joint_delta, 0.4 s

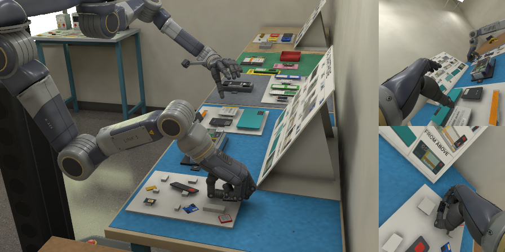R joints -9 31 12 83 1 -77 -12, 594 -178 2, 0 0 -100, 99 14 0, 17, tips 17 23 106, 17 68 108, 6 44 72, -10 40 64, -21 39 59. L joints 79 89 -128 78 -155 -64 -131, 476 303 117, 43 -64 -64, -36 53 -77, 96, tips 15 12 123, 21 -106 124, 4 -106 125, -13 -107 122, -28 -104 102. Torso joints 542. Base. Camera 749 -922 528, -29 87 -40, 95 30 -4

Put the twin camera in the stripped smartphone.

R501514498513497475502485t500504499i501495499m500500496r500500496l501500497 B500500500
